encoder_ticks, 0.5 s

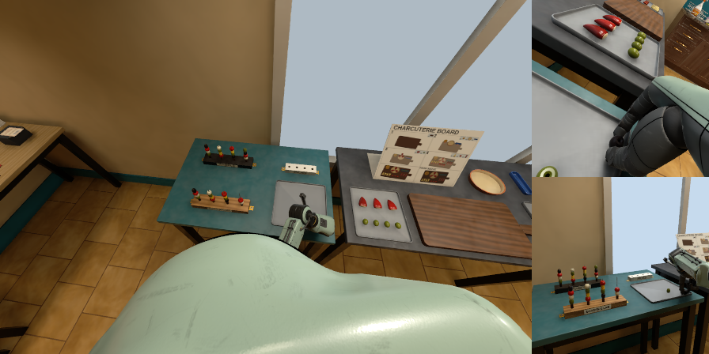R joints 45 -5 98 -34 -77 80, 311 -378 25, 12 -7 -99, -48 -87 0, 6, tips 19 38 149, 21 73 151, 8 53 89, -14 49 80. Torso joints 779. Base. Camera 97 -24 927, 53 -19 -83, -34 -94 0
2559,1995,3168,1658,1168,2953,6,19,38,149,21,73,151,8,53,89,-14,49,80,779,0,0,2048

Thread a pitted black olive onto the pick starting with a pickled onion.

2529,1988,3253,1662,1098,2920,0,20,49,145,23,61,146,8,53,84,-14,49,75,779,0,0,2048
